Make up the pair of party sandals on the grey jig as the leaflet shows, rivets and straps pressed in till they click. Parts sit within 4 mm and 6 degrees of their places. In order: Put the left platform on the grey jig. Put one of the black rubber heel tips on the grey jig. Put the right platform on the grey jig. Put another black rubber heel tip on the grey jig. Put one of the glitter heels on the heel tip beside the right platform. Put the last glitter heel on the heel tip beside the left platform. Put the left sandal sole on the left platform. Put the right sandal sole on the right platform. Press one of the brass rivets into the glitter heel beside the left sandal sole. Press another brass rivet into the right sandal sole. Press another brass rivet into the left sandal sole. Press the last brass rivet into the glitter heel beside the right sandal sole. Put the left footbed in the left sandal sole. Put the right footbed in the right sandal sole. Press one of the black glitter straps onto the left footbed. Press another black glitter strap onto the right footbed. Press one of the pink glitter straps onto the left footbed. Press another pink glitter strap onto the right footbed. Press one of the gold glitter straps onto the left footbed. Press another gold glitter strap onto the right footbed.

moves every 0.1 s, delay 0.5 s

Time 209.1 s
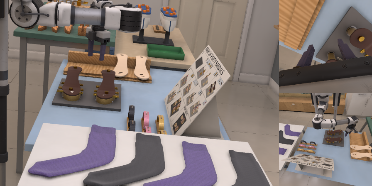C520 R469637748499600499578500438072e501572664

R522521526501482499500
R512520514500490499500
R505513506500496499500
hold
hold
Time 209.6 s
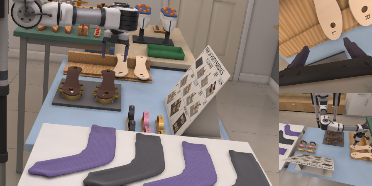C520 R488643771499600500599501486094e497576681

hold
R502509500
R503517500
R501521500
R500519500500500500470
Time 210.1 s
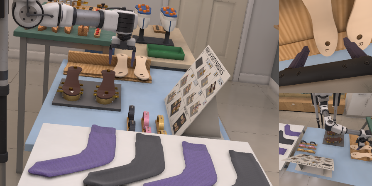C520 R495651779500600500600500505094e494580689

R501513500
R500507500
R500503500
hold
R500500500
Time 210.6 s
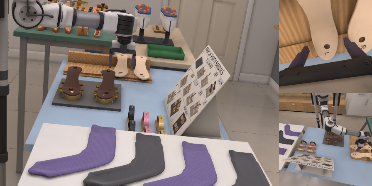C520 R496657779500600500600500504094e494583689

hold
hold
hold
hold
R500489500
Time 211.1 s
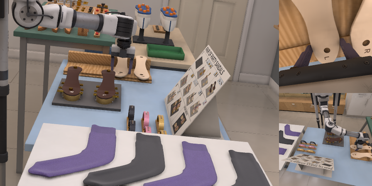C520 R496661778500600500600500504074e493585690

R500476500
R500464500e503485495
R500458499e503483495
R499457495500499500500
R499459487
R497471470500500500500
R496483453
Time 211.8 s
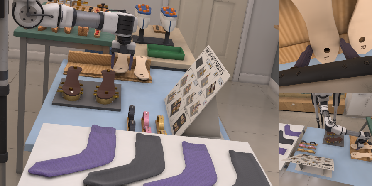C520 R496654778500600500600500504074e494582689

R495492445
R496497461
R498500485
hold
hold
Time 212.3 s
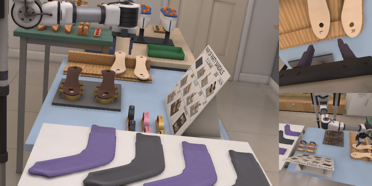C520 R495634769501600501600499505064e497572681

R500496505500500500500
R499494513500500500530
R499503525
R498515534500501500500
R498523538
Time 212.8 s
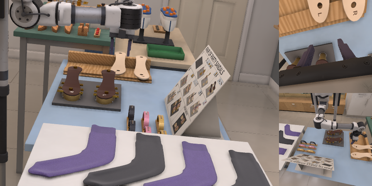C520 R493633756500600500600500505064e500571666

R498525539
R498527536
R498528531500501500500
R498525521
R499518511
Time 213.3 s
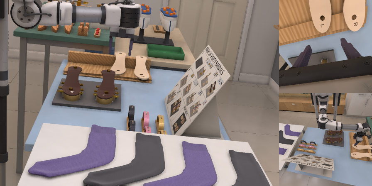C520 R493636768500600500600500504087e499572676

R500510504
hold
hold
hold
R501509500
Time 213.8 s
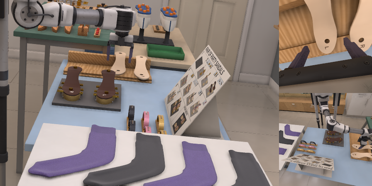C520 R492649784499600500600501503094e492579694

R502517500500501500500
R501521500
R500518500500500500470
R500513500
R500508500
R500504500
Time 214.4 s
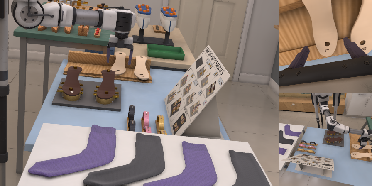C520 R492652784500600500600500503094e492581695

hold
hold
hold
hold
hold
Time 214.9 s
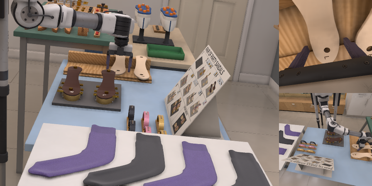C520 R493660784500600500600500503087e491585695

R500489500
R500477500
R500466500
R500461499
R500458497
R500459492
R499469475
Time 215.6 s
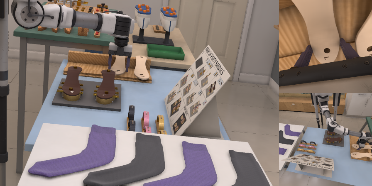C520 R493659784500600500600500503074e491585695

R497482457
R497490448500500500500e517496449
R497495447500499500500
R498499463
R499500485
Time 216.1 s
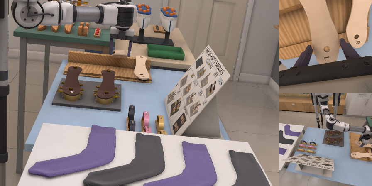C520 R493638783500600500600500502075e493574692

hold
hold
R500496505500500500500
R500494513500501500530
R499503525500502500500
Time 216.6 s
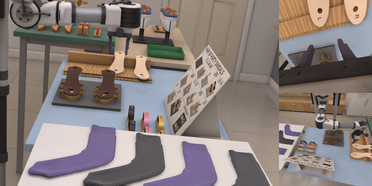C520 R491633759501600501600499503064e500570669

R498516535500502500500
R498523539500502500500
R498525539500503500500
R498527536500503500500
R499529532500502500500
